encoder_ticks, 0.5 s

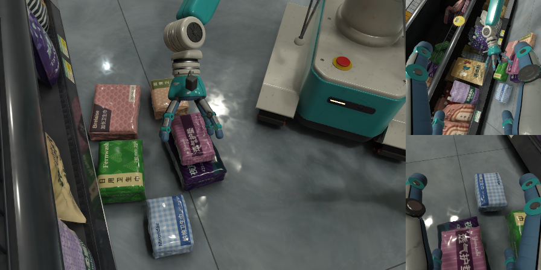R joints 9 17 7 89 60 -34 78, 466 -340 180, 69 32 -65, -12 -83 -54, 126, tips 0 -78 120, 78 0 120, 0 78 120, -78 0 120. L joints 62 61 -75 103 2 36 117, 421 72 416, -5 -100 -7, -96 6 -28, 126, tips 0 73 123, 73 0 123, 0 -73 123, -73 0 123. Torso joints 17. Camera 937 -217 835, -59 -12 -80, -29 95 8
2149,2242,2131,3056,2736,1660,2934,126,0,-78,120,78,0,120,0,78,120,-78,0,120,2749,2738,1191,3221,2068,2454,3381,126,0,73,123,73,0,123,0,-73,123,-73,0,123,17

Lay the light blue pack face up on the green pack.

2346,2054,2292,2954,2328,1688,3210,126,0,-78,120,78,0,120,0,78,120,-79,0,120,2749,2738,1191,3221,2068,2454,3381,126,0,73,123,73,0,123,0,-73,123,-73,0,123,17
